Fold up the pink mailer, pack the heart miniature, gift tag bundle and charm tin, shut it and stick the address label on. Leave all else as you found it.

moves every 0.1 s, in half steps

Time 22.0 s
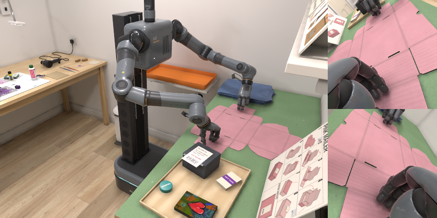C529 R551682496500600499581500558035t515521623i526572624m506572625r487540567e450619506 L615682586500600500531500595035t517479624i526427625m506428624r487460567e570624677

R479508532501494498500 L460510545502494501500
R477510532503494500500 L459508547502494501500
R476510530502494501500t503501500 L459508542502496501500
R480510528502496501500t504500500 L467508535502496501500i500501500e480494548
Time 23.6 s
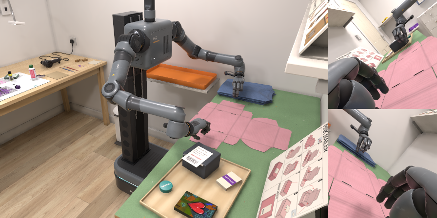C529 R542672495540586532566449555035t517521623i526572624m506572625r487540567e438624512 L611671605488586450522552583035t517479624i526428625m506428624r487460567e554629698

L499500502
hold
hold
hold
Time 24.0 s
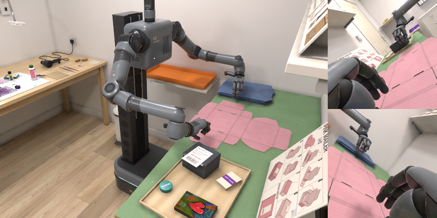C529 R542672496540586533566449554035t517521623i526572624m506572625r487540567e439624512 L611671605487586450522552583035t517479624i526428625m506428624r487460567e554629698

R502502501 L500502500
hold
R499500502
hold
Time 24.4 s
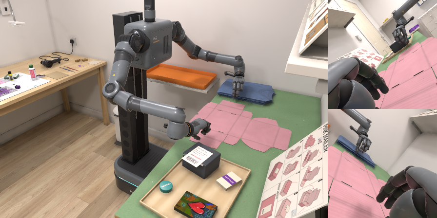C529 R542672496540586533566449554035t517521623i526572624m506572625r487540567e439624512 L611671605487586450522552583035t517479624i526428625m506428624r487460567e554629698

hold
R487514508 L484514508
R474528516500498500500 L467528518500498500500
R472534519 L460534521
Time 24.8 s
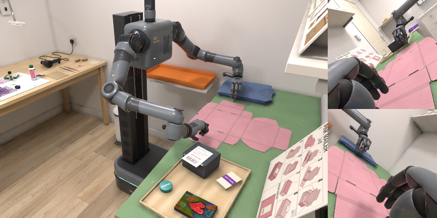C529 R540675497539586533566449555035t517521623i526572624m506572625r487540567e437625513 L607675607487586450521552583035t517479624i526428625m506428624r487460567e551630700

R477532515 L467532515500498500500
R486528509500498500500 L480528508
R496522502 L494524501
R502516501 L500518500t500501500
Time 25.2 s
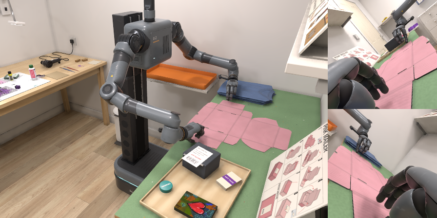C529 R536680499539586533565448556032t517524623i526572624m506572625r487540567e435627515 L603679609488586450520552583032t517476623i526428625m506428624r487460567e547631702

hold
Rt500495501 Lt500505501
Lt500506501
R505510504t500493501 L500510497t500508501
R507506507t500492502 L496506492t500509502
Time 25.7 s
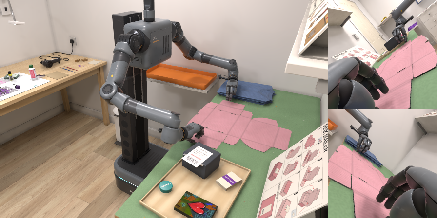C529 R536680499539586533565449556031t517525623i526572624m506572625r487540567e435627515 L603680609488586450521551583030t517474623i526428625m506428624r487460567e547631702

R509502511t500492502 L493500485
R512502518t500492502 L490502483t501509502
R510506520 L490504480
R512506518 L490506480
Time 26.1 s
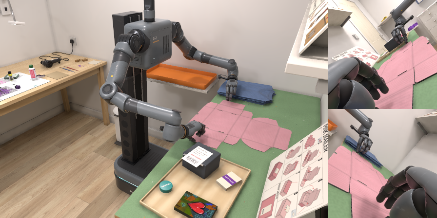C529 R538679502539586533565449556038t515518624i526572624m506572625r487540567e435627515 L601678607489586450521551584038t515482624i526428625m506428624r487460567e547631702

R510508517t502498500 L488508482t502502500
R509508514t503501500 L491508486t503498500
R508508513t504505499 L494506488t505495500
R506502509t505508499 L494502491t506492500
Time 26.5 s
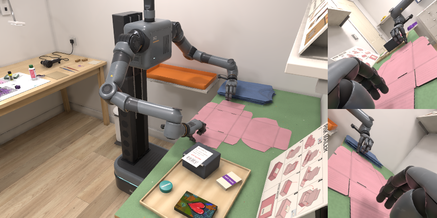C529 R539678503539587532566450556044t514512624i526572624m506572625r487540567e434627515 L600678605489586451521550584045t514489624i526428625m506428624r487460567e547631702

R504496508t505510499 L496494492t506489499
R504484508t506512499e495494496 L495484494t506486499
R503474510t505515499e492490494 L493474493t505484499
R505466514t505518499e492490494 L491466489t505481498
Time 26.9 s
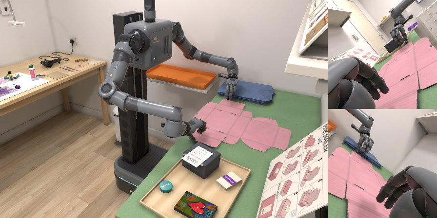C529 R539675503538587532566450556045t515510624i526572624m506572625r487540567e433625514 L600675605489586451521550584046t516490624i526428625m506428624r487460567e547630703

R509462519t505520499 L488462482t505479498
R514462525t506522498 L484460474t506477497
R516466526t506523497 L484464474t506476497
R506478509t506524497 L496478492t506475496
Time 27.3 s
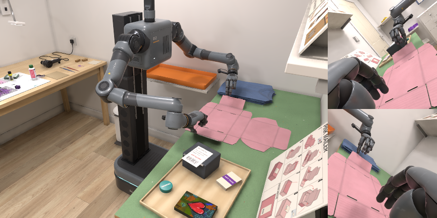C529 R540667506538587532566450557041t516515624i526572624m506572625r487540567e431623512 L598666603489587451521550584040t517484624i526428625m506428624r487460567e548628705

R492496484t506522496 L511498515t505478496
R483518463t501505499 L524518535t500496499e498498503
R478528459t497491502 L525526540t497510502
R483520475t496487503 L516520526t496513503
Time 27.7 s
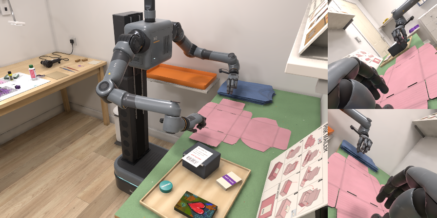C529 R537669500539586533565449556024t520532622i526572624m506572625r487540567e432623513 L602668608488586450520551583024t520468621i526428625m506428624r487460567e548628706

Rt497490502 Lt497511502
hold
L500500500
R500506500 L500504500
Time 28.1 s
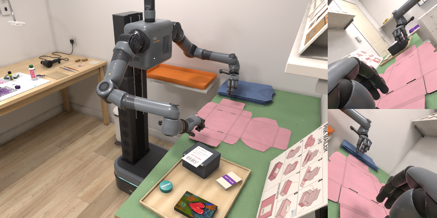C529 R536670499539586534565448556034t517522624i526572624m506572625r487540567e432624513 L603669609488586450520552583034t517479623i526428625m506428624r487460567e548628705

R501528506 L497526500
R500548510 L496548499
R500540507 L497540500
R500520503 L500520500
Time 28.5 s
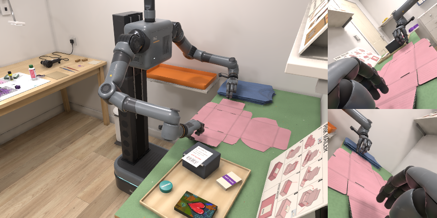C529 R536677501539586534565448555034t517522624i526572624m506572625r487540567e433627515 L602676609488586450520552583035t517479623i526428625m506428624r487460567e547630703

R503506507 L496506495
R506500512 L493500490
R508500513t500499500 L492498487
R508500513e497496498 L491500486
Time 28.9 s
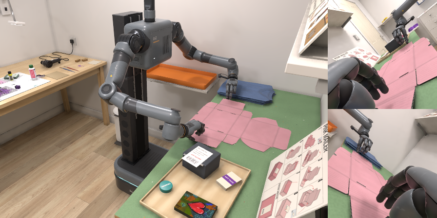C529 R537678502539586533565449556037t516518624i526572624m506572625r487540567e434627515 L601677608488586450520551583038t516482624i526428625m506428624r487460567e547631703

R506498512t501503499 L492498487t501496500
R506496509t501506499 L493498490
R506492509t502508499 L494494491t502491500
R506488509t503511499 L494490491t503489499
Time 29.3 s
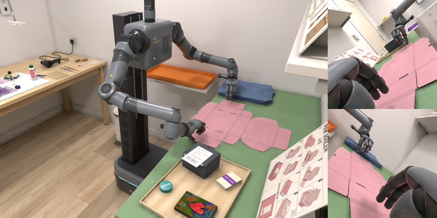C529 R538677504539586533566449556043t515513624i526572624m506572625r487540567e433626514 L600676606488586451520551584043t514487624i526428625m506428624r487460567e547631703

R507482510t503513499 L494482491t504487499
R506478512t504515499 L493476490t504485499
R507472515t504517498 L491472486t505483498
R509468519t505519498 L488468482t505482498
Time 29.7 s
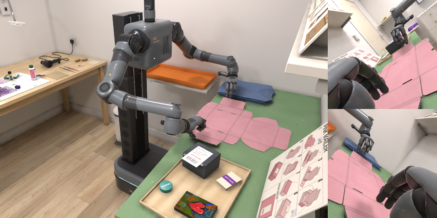C529 R539672505539587532566450556042t514513624i526572624m506572625r487540567e432624514 L600671605489586451521550584042t514487624i526428625m506428624r487460567e547630704

R512466524t506520498 L486468478t506481497e505490506
R515470523t506520497 L486472478t506481497
R504484505t507519497 L498484496t505483497
R490500483 L513498519t504488498
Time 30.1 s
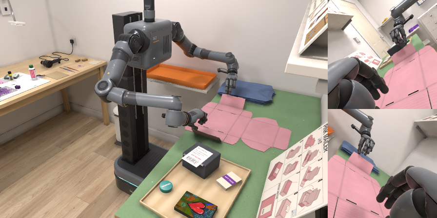C529 R540666507538586532566450556026t518530622i526572624m506572625r487540567e430623513 L598665603488586451521551584026t519471622i526428625m506428624r487460567e548627706

R481516464t501499500 L523516536t502495499
R479526460t497490502 L522528541t498508502
R484520474t496488502 L514520525t497512502
L506508509t497512502
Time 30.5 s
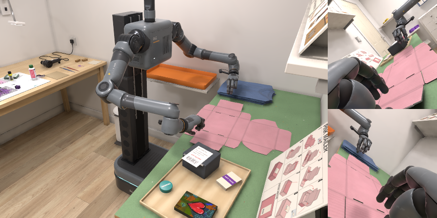C529 R536670500539586534565448556030t518526623i526572624m506572625r487540567e431624513 L603669610488586450520552583028t519472623i526428625m506428624r487460567e547628706

R498502499
hold
R500502497 L497500498t499501500
R502510484500498500500 L486508485500498500500
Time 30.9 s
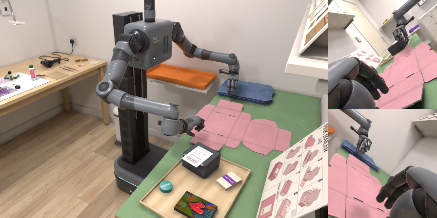C529 R536670500539586533565449556034t517522623i526572624m506572625r487540567e431624513 L603669610488586450520552583034t517479623i526428625m506428624r487460567e547628706

R503522468500496500500 L477518471500494500500
R505528459500494500500 L473522466500492500500
R504526461500494500500 L475520467500494500500
R504518478500496500500 L482516480
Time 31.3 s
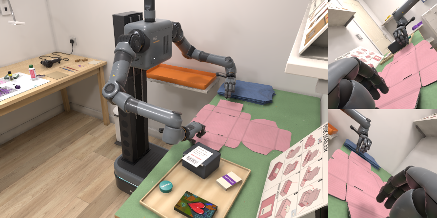C529 R536675492538585535563448558034t517522623i526572624m506572625r487540567e440625512 L597673603490586450516552584034t517479623i526428625m506428624r487460567e544631705

R502512494 L492512494
R503506507 L495506496
R505500514e494496498 L494502491
R507500515t500499501 L493498485
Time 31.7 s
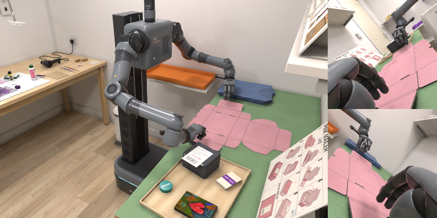C529 R537677493538586535563448559035t516520623i526572624m506572625r487540567e441625512 L596675602490586449516552584036t516480623i526428625m506428624r487460567e544632704

R506500512 L493498485
R506498512t502503500 L494498488
R505498511t502506500 L493498490t502494500
R505496511t503509499 L493496490t503491500
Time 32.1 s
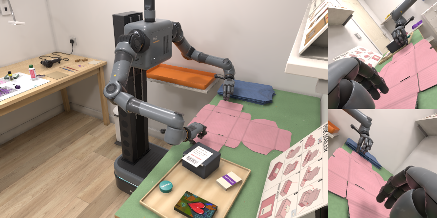C529 R538676494537586535563449559042t515513624i526572624m506572625r487540567e440625512 L595674600490586450516551584042t515486624i526428625m506428624r487460567e544632704

R506492512t504511499 L494494488t503489500
R506484512t504514499 L494488488t504487499
R505480514t505517499 L494482488t505484499
R507476515t506518498 L492476487t506482498e505492506
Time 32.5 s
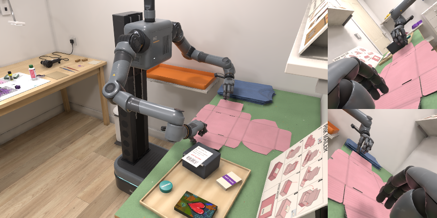C529 R539673495537586534563450559043t514512624i526572624m506572625r487540567e439624511 L594672599491586450517550585044t514488624i526428625m506428624r487460567e545631705

R509472519t506520498 L490474483t506480498
R512470524t507520497 L488474479t506481498
R512474524t507519497 L488478479t505482497
R502488504 L500488497t505485497
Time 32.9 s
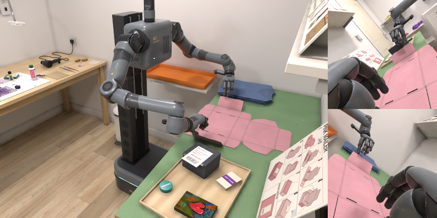C529 R540666498537586534563450559030t517526623i526572624m506572625r487540567e437622511 L593665596491586450517550585031t517475623i526428625m506428624r487460567e546629706

R489500477 L512500521
R481516462t502503500 L520516537t502497499
R479528460t500499500 L521526540t500501501
R488522476500500500500t499496501 L513520527t499504501
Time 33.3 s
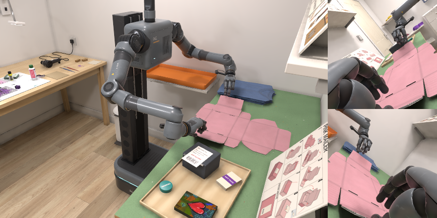C529 R537669492538586535562448558023t521533622i526572624m506572625r487540567e438623510 L596668602490586449516552584023t520468621i526428625m506428624r487460567e545629707

R496506492t497492501 L505508511500498500500t498507502
R498500499t497490502 Lt497509501
Rt497492501 L500500500t497508501
Rt498495501
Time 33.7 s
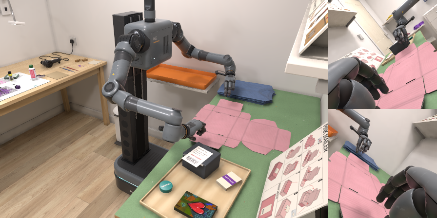C529 R536670491538586535563448559032t518523623i526572624m506572625r487540567e439623510 L597669604490586449516552584032t518476623i526428625m506428624r487460567e544629707

hold
hold
L501498498
hold
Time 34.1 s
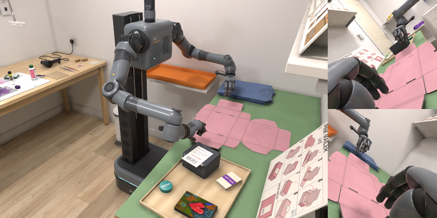C529 R536670491538586535563449559034t517521624i526572624m506572625r487540567e439623510 L597669603490586449516552584034t517478623i526428625m506428624r487460567e544629707

L500500500
hold
hold
R499518502 L499518502
R497536500 L500536503
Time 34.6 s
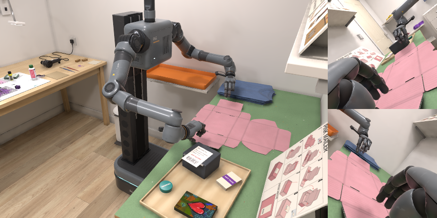C529 R536673491537586535563449559034t517521624i526572624m506572625r487540567e439624511 L597672604490586449516551584034t517478623i526428625m506428624r487460567e544630706

R499542502e511508505 L500542503500502500500
R500538503e509506504 L502538501
R501524506 L500524497
R503510510 L493510493
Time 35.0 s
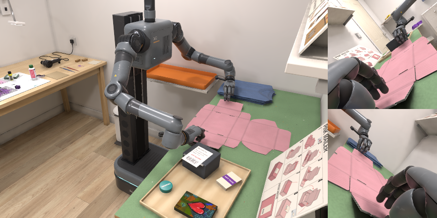C529 R536679492537586535563449559033t517523624i526572624m506572625r487540567e441625512 L597678603490586449516552584034t517478623i526428625m506428624r487460567e544632704

R507504515t499498500 L491502486
R510500520 L490500480
R510496520 L490494480
R508492516500498500500 L492492484500502500500
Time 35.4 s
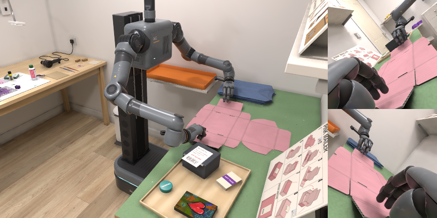C529 R538679495537586535563449559035t517521624i526572624m506572625r487540567e441626512 L595678600490586449517552584035t517479623i526428625m506428624r487460567e544633703

R503484512500482500500 L493484490500518500500
R501478508500466500500 L495480494500534500500
R503486502500474500500 L500486497500526500500
R503496500500490500500
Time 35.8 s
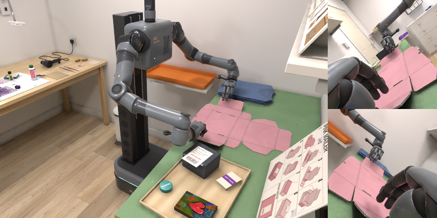C529 R538676497531586541552449568035t517521624i526572624m506572625r487540567e447625510 L594675598482586452530552580035t517479623i526428625m506428624r487460567e549632699

Rt500501500
Lt501500500
hold
L501500498
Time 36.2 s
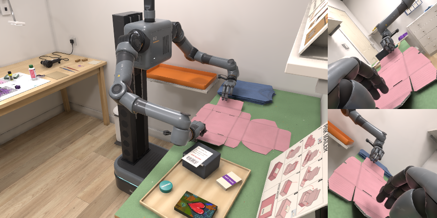C529 R538676497531586541552448568035t517521624i526572624m506572625r487540567e447625510 L594675599482586452530552580035t517479623i526428625m506428624r487460567e549632699

R503500500
hold
Lt500499500
Rt501501500
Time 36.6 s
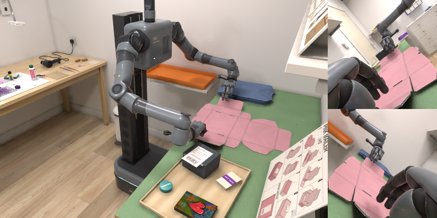C529 R538676497531586541552448568035t517521624i526572624m506572625r487540567e447625510 L594675598482586452530552580035t517479624i526428625m506428624r487460567e549632699

hold
Lt499499500
Rt500501500i500496500m500495500 Lt499500500i499506500m500504500
hold
Ri500496500m500495500 Li499506500m500505500
Ri500496500m500495500 Li499506499m500505500
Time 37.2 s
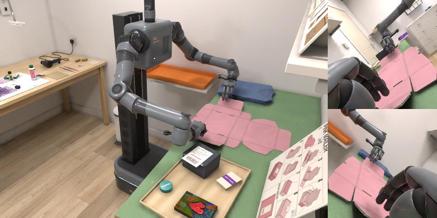C529 R538676497531586541552448568030t517521624i525569624m506568625r487540567e447625510 L594675598482586452530552580030t516479624i525433625m506431624r487460567e549632699

Ri500496500m500495500 Li499506500m500505500
Ri500496500m500495500 Li499506500m500505500
Ri500496500m500495500 Li500505500m500505500
Ri500496500m500495500 Li499506500m500505500
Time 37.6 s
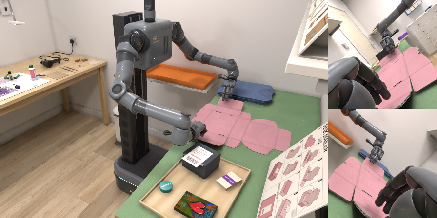C529 R538676497531586541552448568025t517521624i525564624m506562625r487540567e447625510 L594675598482586452530552580024t516480624i525440625m506438624r487460567e549632699

Ri500496500m500495500 Li499506500m500505500
Ri500496500m500495500 Li499506500m500505500
Ri500496500m500495500 Li500505499m500505500
Ri500495500m500495500 Lm500505500
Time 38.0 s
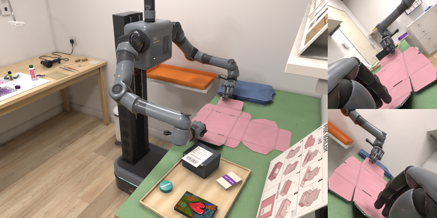C529 R538676497531586541552448568019t517521624i525559625m506556625r487540567e447625510 L594675598482586452530552580018t516480624i524447625m506444625r487460567e549632699

Ri500495500m500495500 Lm500505500
Ri500495500 Lt501492499i500502499m500501499
Ri500495500 Lt502482497i499507498m500504497r500500498
Rt500512498i500497499m500497498r500500499 Lt503471492i499512495m500509494r500500497
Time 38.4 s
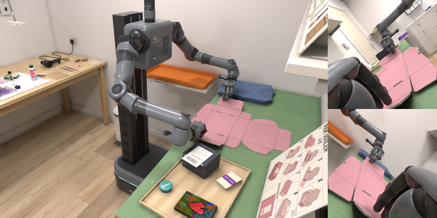C529 R538676497531586541552448568014t517521624i524553625m506551625r487540567e447625510 L594675599482586452530552580008t517473623i524451623m506448623r487460566e549632699

Rt501524494i499493496m500492495r500500497 Lt503469488i499514493m500512493r500500497
Rt503533488i499488493m500487491 Li499514492r500500497
Rt503529488i499489493m500485490r500500497 Lt503473489i499517492m500514493r500500497
Rt504527489i499489495m500481489r500500497 Li499518492r500500497
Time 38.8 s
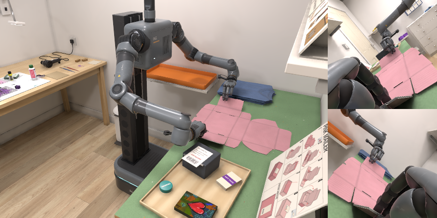C529 R538676497531585541551448568000t517533621i524548622m506551624r487540564e447625510 L594675598482585451531552580000t517466622i524452623m506449623r487460562e549632699

R502498501499500502500r500500497 L500498497503500500500m500515492r500500497
R504494508498500503500m500480488r500500497 L499492492r500500497
R508490513494500505500r500500497 L497488488508500499500e515486503
R509490514489502509500 L492490484515500496500m500513492r500499498
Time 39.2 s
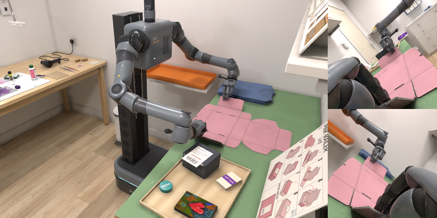C529 R539674499530587540552450570000t517534622i524547622m506549624r487540560e447624510 L593673597482587454531550581000t517467622i523454624m506451623r487460559e551631699

R512490521478502516500r500501498 L488490479524500490500
R513492529466502527500 L487490471541502485500
R515492538457502533500e488460476 L486490465550502482500r500499499
R514494542455504534500m500483489r500501498e498458476 L484492464551502480500
